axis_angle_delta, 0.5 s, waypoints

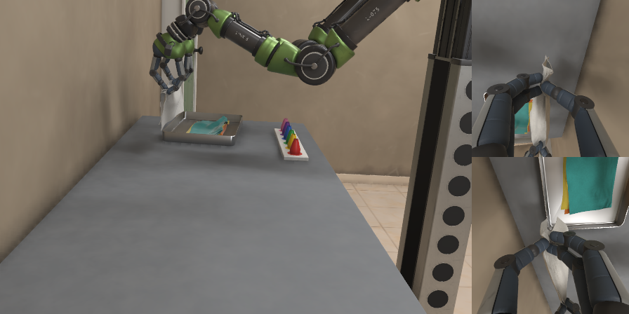R 740 -100 197, 13 0 -99, -99 6 -13, 0, tips 0 -11 143, 12 7 142, -12 -1 146. L 742 92 198, 14 0 -99, 99 5 14, 0, tips 0 -5 140, 12 -20 145, -12 -19 145. Base. Camera 486 1428 397, 3 -96 -28, -100 -5 5

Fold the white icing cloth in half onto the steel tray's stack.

right position: -0.1 0.0 -0.1; rotation: -0.37 -0.64 -0.67 0.2; thumb: 0.0 2.3 -1.2; index: 0.0 -0.9 -0.4; middle: 0.0 -2.2 -1.2
left position: -0.1 0.1 -0.1; rotation: -0.98 -0.18 -0.01 0.1; thumb: 0.0 -1.7 -1.3; index: 0.0 1.8 -0.7; middle: 0.0 1.8 -0.6
base: 0.7 -12.0 -0.3
